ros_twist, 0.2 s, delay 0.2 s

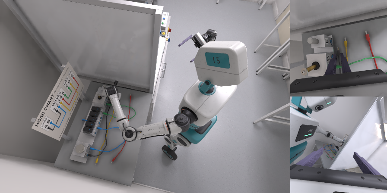R 341 -171 353, 11 99 -7, 92 -8 39, 128. L 584 371 66, 30 -7 -95, -81 -55 -21, 17. Base. Camera 8 609 1243, 30 -33 -89, -72 -69 1

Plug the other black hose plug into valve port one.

right_twist: {linear: {x: 0.000, y: 0.000, z: 0.000}, angular: {x: 0.00, y: 0.00, z: 0.00}}
right_gripper: {position: 0.128}
left_twist: {linear: {x: 0.018, y: -0.001, z: -0.065}, angular: {x: 0.02, y: 0.01, z: -0.08}}
left_gripper: {position: 0.017}
cmd_vel: {linear: {x: 0.000, y: 0.000}, angular: {z: 0.00}}
